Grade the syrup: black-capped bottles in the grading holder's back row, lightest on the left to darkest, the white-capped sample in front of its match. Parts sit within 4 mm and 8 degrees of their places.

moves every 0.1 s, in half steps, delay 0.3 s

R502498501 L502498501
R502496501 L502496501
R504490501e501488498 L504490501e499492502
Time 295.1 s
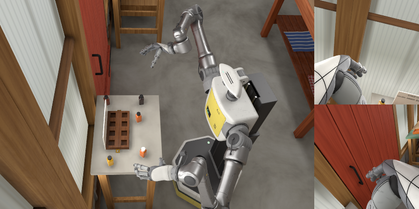C555 R501822555432561459454508588104t509490633i525612635m507613635r489613631e572804632 L504820394463566566591509541104t509510633i525388635m507387635r489387631e588866347

R504480501e500478500 L504480501e500482500
R504472501e498470499 L504470501e499474502
R502464501e498462499 L502464501e498466501
R502456501e501456498 L502456501e498458501
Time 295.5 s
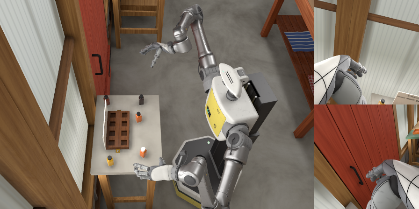C555 R501821555432561459454508588104t509490633i525612635m507613635r489613631e572803632 L504819394463566566591509541104t509510633i525388635m507387635r489387631e588865347

R502448501e501454496 L502448501e496452499
R504448501e501456498 L502448501e496452499
R504456501e501458498 L504456501e498458501
R502460501e501458498 L504460501e498464501
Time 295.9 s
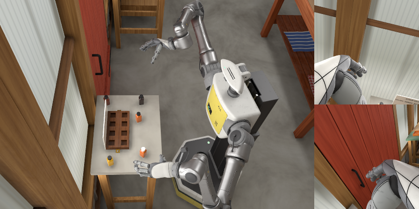C555 R501814555432561459454508588104t509490633i525612635m507613635r489613631e572796632 L504812394463566566591509541104t509510633i525388635m507387635r489387631e588857347

R502462501e500458500 L502462501e499464502
R502458501e500456500 L502456501e498458501
R502458501e498456499 L502456501e498460501
R504456501e499456498 L504456501e500460500
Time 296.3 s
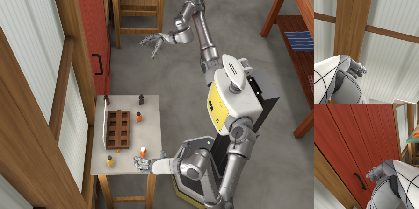C555 R501802555432561459454508588104t509490633i525612635m507613635r489613631e572787632 L504801394463566566591509541104t509510633i525388635m507387635r489387631e587847347

R504458501e500458500 L504460501e500462500
R504458501e501458498 L502458501e498460501
R502458501e501458498 L502458501e498460501
R502460501e501458498 L502460501e498462501
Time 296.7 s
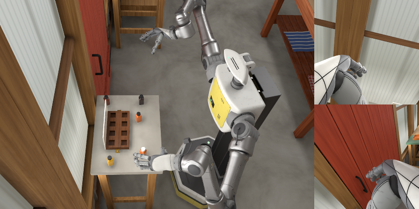C555 R501793555432561459454508589104t509490633i525612635m507613635r489613631e572778632 L504792394463566566591509541104t509510633i525388635m507387635r489387631e587838347

R502462501e500460500 L504462501e499464502
R504462501e498460499 L504462501e500464500
R504462501e500460500 L504460501e499462502
R504458501e501458498 L502456501e498460501
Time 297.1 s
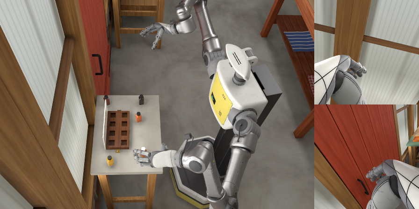C555 R501785555432561459454508588104t509490633i525612635m507613635r489613631e572769632 L504783394463566566591509541104t509510633i525388635m507387635r489387631e587830347

R502460501e501458498 L502460501e498462501
R502462501e499460498 L502462501e499464502
R502462501e498460499 L504462501e499464502
R504460501e500458500 L504460501e499462502
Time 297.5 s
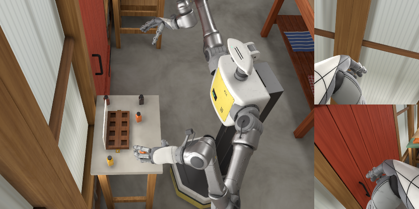C555 R501776555432561459454508588104t509490633i525612635m507613635r489613631e572760632 L504774394463566566591509541104t509510633i525388635m507387635r489387631e587821347

R504458501e501456498 L504458501e498460501
R504458501e501456498 L504458501e498460501
R502460501e501458498 L502458501e498462501
R502462501e498460499 L502462501e498464501
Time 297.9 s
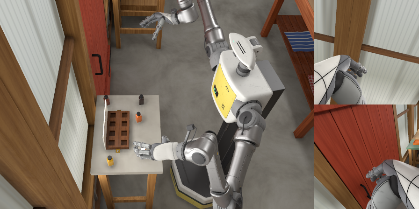C555 R501769555432561459454508588104t509490633i525612635m507613635r489613631e572752632 L504767394463566566591509541104t509510633i525388635m507387635r489387631e587813347

R504470501e498462499 L502470501e502470501
R504480501e500470500 L504480501e502480501
R504488501e500484500 L504488501
hold
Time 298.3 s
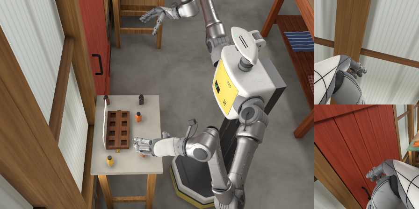C555 R501760555432561459454508588104t509490633i525612635m507613635r489613631e572743632 L504758394463566566591509541104t509510633i525388635m507387635r489387631e587804347

hold
hold
hold
Rr499489501 L504498501
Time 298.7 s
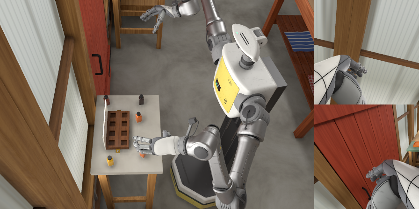C555 R501758555432561459454508588104t509490633i525612635m507613635r489613631e572740632 L504756394463566566591509541104t509510633i525388635m507387635r489387631e588801347

Rr499455493
Ri501500500r500437468
Rr501449444
Rr502478451
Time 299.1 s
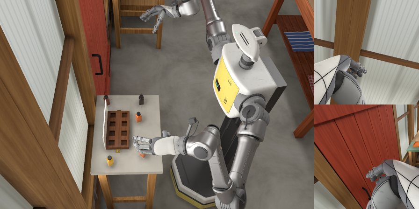C555 R501758555432561459454508588104t509490633i525612635m507613635r488604632e572740632 L504756394463566566591509541104t509510633i525388635m507387635r489387631e588801347

hold
Rr500500492
Rr500500498
R502500501
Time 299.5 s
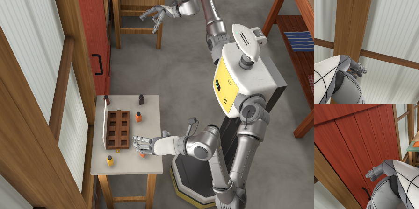C555 R501758555432561459454508588104t509490633i526612635m507613635r489543575e572740632 L504756394463566566591509541104t509510633i525388635m507387635r489387631e588801347

R502508499495498497500
R501522496489494489500
R500536492482490483500
R502548484473486478500
R505556474464482472500
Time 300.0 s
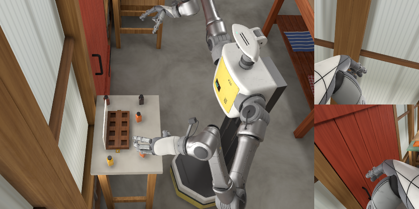C555 R501759555433561458454510588104t509490633i526612635m507613635r489543572e572740633 L504756394463566566591509541104t509510633i525388635m507387635r489387631e588801347

R509560465455478467500e489574526
R512558454443474464500e484596527
R514550442433472463500e480608520
R511536435422474460500e481618516
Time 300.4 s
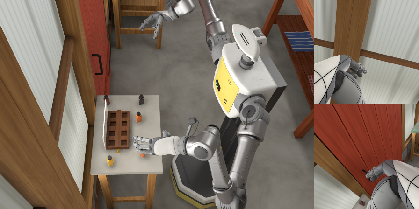C555 R502769550449561440449535579104t509490633i526612635m507613635r489543572e571749637 L504756394463566566591509541104t509510633i525388635m507387635r489387631e588801347

R506516431411478460500
R497500435406482458500
R480488443400488455500e471648484
R456484455395496451500e473650470
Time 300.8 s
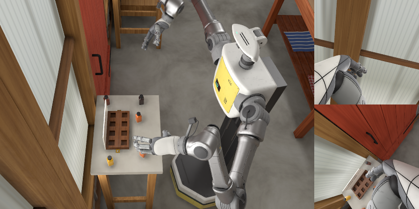C555 R505779536477534409454579541104t509490633i526612635m507613635r489543572e567772641 L504756394463566566591509541104t509510633i525388635m507387635r489387631e588801347

R433494465397504445500e471654453
R410516472403512439500e470654436
R395550466409518430500e470650419
R391592452423520423500e473640408
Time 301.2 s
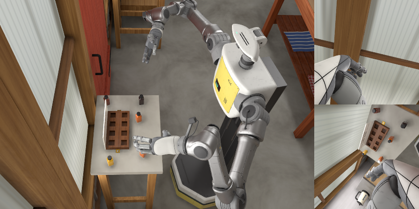C555 R500775523486468406485594470104t509490633i526612635m507613635r489543572e562802638 L504756394463566566591509541104t509510633i525388635m507387635r489387631e588801347

R399632427438518415500e476626396
R417662409452518402500e480602399
R440666422468518396500e486562428
R464650465482518396500e491520473
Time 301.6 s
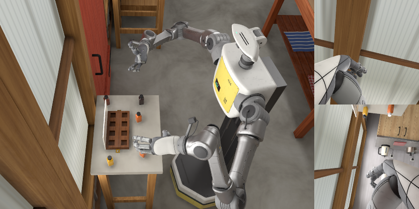C555 R476784517449433446518554417104t509490633i526612635m507613635r489543572e556833622 L504756394463566566591509541104t509510633i525388635m507387635r489387631e588801347

R484630512491520402500e495486511
R503618536498522408500e496470530
R517604544502520416500e497466532
R532596542504518424500
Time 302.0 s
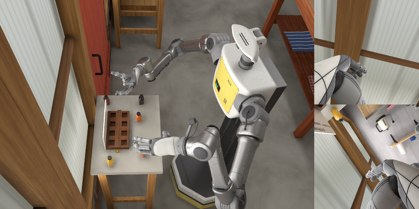C555 R460815504411468468529514405104t509490633i526612635m507613635r489543572e554849607 L504756394463566566591509541104t509510633i525388635m507387635r489387631e588801347

R542586538508518434500
R543572532509514444500e494472521
R542556528508512455500e496480515
R537542523507510465500e495484511
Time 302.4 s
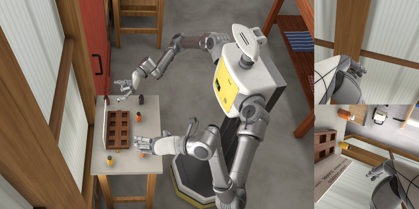C555 R462846513408536484515496401104t509490633i526612635m507613635r489543572e555843613 L504756394463566566591509541104t509510633i525388635m507387635r489387631e588801347

R528528518507506475500e494486509
R518514511504502486500e495492505
Re496496501
hold
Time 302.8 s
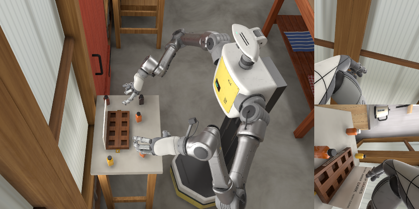C555 R471860519423564495505498400104t509490633i526612635m507613635r489543572e555839617 L504756394463566566591509541104t509510633i525388635m507387635r489387631e588801347

hold
hold
hold
hold
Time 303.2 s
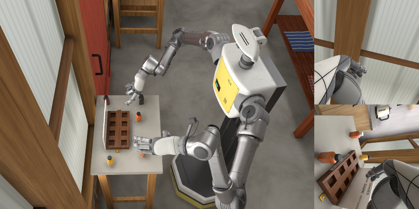C555 R474863521429571498503500400104t509490633i526612635m507613635r489543572e555838618 L504756394463566566591509541104t509510633i525388635m507387635r489387631e588801347

R504496501
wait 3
R519512513t501505501i500496501m500496500
R537526524501502498500t501509501i500493501m500493500
R555538535501502496500t502511500i500490500m500490500
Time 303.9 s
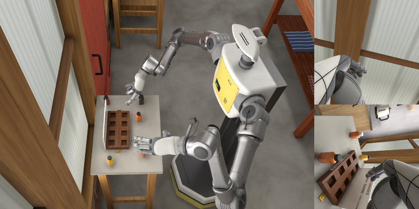C555 R474863521429571497503500400104t509490633i526612635m507613635r489543572e555838618 L504756394463566566591509541104t509510633i525388635m507387635r489387631e588801347

R565544542500502494500t502510500i500490499m500490500
R568550547500502492500t502509500i500491499m500490500
R567550545500502494500t502509500i500491500m500490500
R555540535501502496500t502510500i500490500m500489500
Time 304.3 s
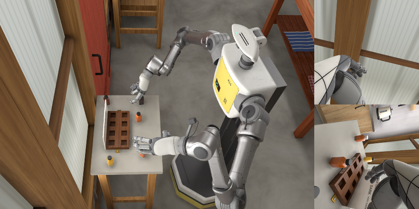C555 R483870526431572498502500400086t510501634i526602636m506604635r489543572e563838622 L504756394463566566591509541104t509510633i525388635m507387635r489387631e588801347

R541530525t502510500i500489500m500489500
R521516514t501504500i500495500m500495500
Rt500503500i500496500m500495500
Rt500501500m500498500
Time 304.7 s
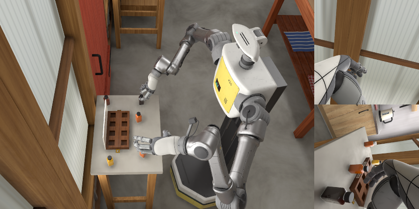C555 R496879535434575499501500400061t512513634i526589635m506590635r489543572e579837629 L504756394463566566591509541104t509510633i525388635m507387635r489387631e588801347

Rt500511499i499494500m500494499r500500498
R502502501501498498500t500501500i500499500m500499500r501500500
R498518501501488498500t500499500i500501500
R491536504500478500500r500500501
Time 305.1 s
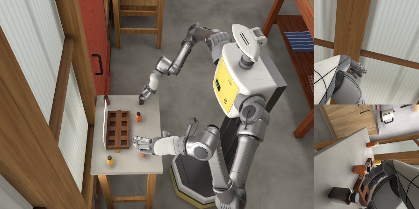C555 R497881536434575499501500400051t513517634i526584635m506584635r489543571e582837629 L504756394463566566591509541104t509510633i525388635m507387635r489387631e588801347

R486548505500472500500
R489552503499472498500
R493548504499482498500
R497538503500494500500
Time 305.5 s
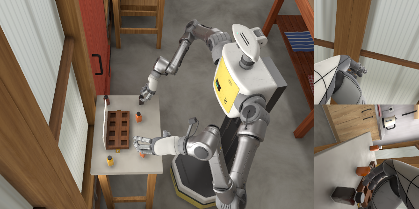C555 R496887536435576492512501401049t513518634i525583635m506583635r490543571e578833631 L504756394463566566591509541104t509510633i525388635m507387635r489387631e588801347

R502522501
hold
hold
hold
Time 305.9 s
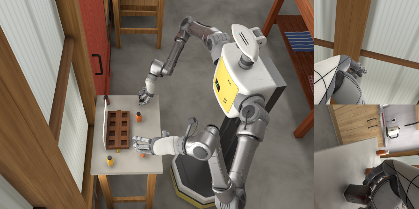C555 R494896536436576485523500403049t513518634i525583635m506583635r489543571e569827632 L504756394463566566591509541104t509510633i525388635m507387635r489387631e588801347

Rt500502500i500499500m500498500
Rt501505500i500495500m500495500
Rt501509500i500492500m500492500
Rt502510500i500490500m500490500
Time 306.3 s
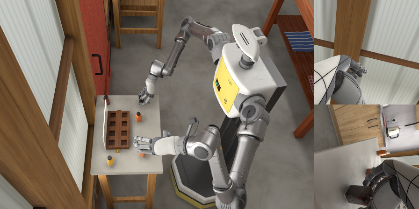C555 R494897536436576485523500403049t513518634i525583635m506583635r489543571e569828632 L504756394463566566591509541104t509510633i525388635m507387635r489387631e588801347

Rt502510500i500489500m500490500
Rt500501500i500495500m500495500
Rt500503499i500498499m500498499
Rt501517495i499494498m500494497r500501497
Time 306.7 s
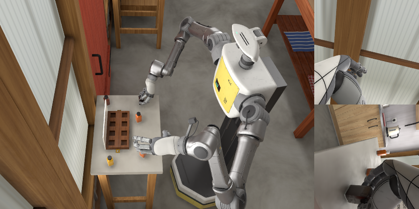C555 R494897536437576485523500403033t515526634i526575635m506575635r489543571e569828632 L504756394463566566591509541104t509510633i525388635m507387635r489387631e588801347

Rt503529491i498489497m500489495r500500497
Rt503530489i498487496m500487494r500500497
R502494499t503530489i498485495m499485494r500500497
R497476495t503529490i498484495r500500497
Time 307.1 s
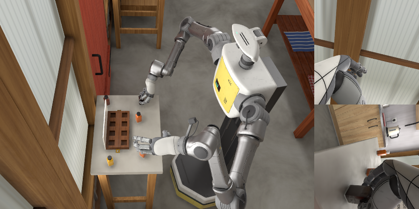C555 R494897536437576485523500403027t515528634i526572635m507571635r489544570e569828632 L504756394463566566591509541104t509510633i525388635m507387635r489387631e588801347

R488458491t503529490r500500497
R464450474500504500500t503529490r500501497e467504485
R439450457500508500500t503530490r500501497
R424462444500512500500t503530490i498485496m500485494r500501497
